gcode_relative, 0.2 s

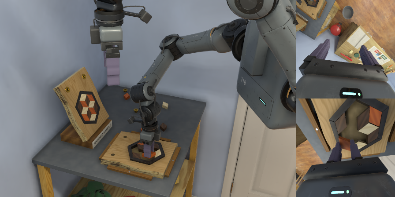R 359 -273 916, 0 0 -100, -50 -87 0, 30. L 530 72 1472, 0 0 -100, 0 100 0, 94. Base. Camera 586 842 1839, -17 -85 -50, -98 18 2

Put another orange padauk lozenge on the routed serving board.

T1 G91 G1 X1.4 Y-1.6 Z-7.6 A0.0 B0.0 C0.0 S18.7
